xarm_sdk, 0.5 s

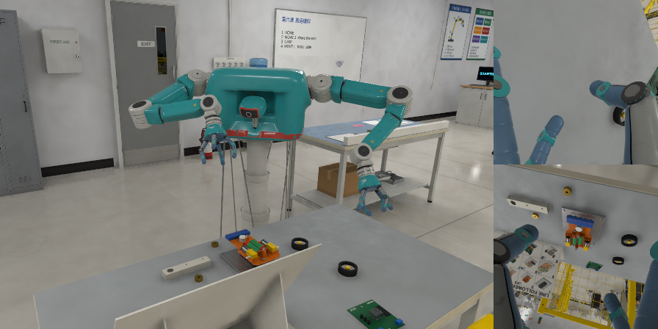R 426 -82 1120, 55 28 -79, -17 96 22, 96, tips 0 -55 123, 96 0 109, 0 55 123, -93 0 112. L 425 485 967, 54 27 -80, 51 65 57, 42, tips 0 28 123, 92 0 112, 0 -27 123, -94 0 110. Base. Camera 1668 220 1498, -94 -15 -30, -17 99 2
right.set_servo_cartesian([426.3, -82.3, 1120.4, 164.5, 34.9, -179.1])
right.set_gripper_position(645)
right.move_thumb(0.0, -54.5, 123.3)
right.move_index(96.3, 0.0, 108.5)
right.move_middle(0.0, 54.6, 123.4)
right.move_ring(-92.7, 0.0, 111.6)
left.set_servo_cartesian([425.4, 485.0, 966.9, 144.6, 12.2, 133.3])
left.set_gripper_position(281)
left.move_thumb(0.0, 27.7, 123.4)
left.move_index(92.1, 0.0, 112.1)
left.move_middle(0.0, -27.4, 122.9)
left.move_ring(-94.2, 0.0, 110.4)
base.move(0.0, 0.0, 0.0)

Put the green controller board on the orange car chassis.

right.set_servo_cartesian([427.8, -82.4, 1119.8, 164.5, 34.7, -179.1])
right.set_gripper_position(650)
right.move_thumb(0.0, -54.8, 123.3)
right.move_index(95.6, 0.0, 108.6)
right.move_middle(0.0, 55.1, 123.2)
right.move_ring(-96.7, 0.0, 107.8)
left.set_servo_cartesian([426.4, 485.6, 966.5, 144.7, 12.1, 133.3])
left.set_gripper_position(284)
left.move_thumb(0.0, 27.9, 123.4)
left.move_index(96.0, 0.0, 108.2)
left.move_middle(0.0, -27.8, 123.0)
left.move_ring(-97.1, 0.0, 107.5)
base.move(5.5, 2.8, -4.3)
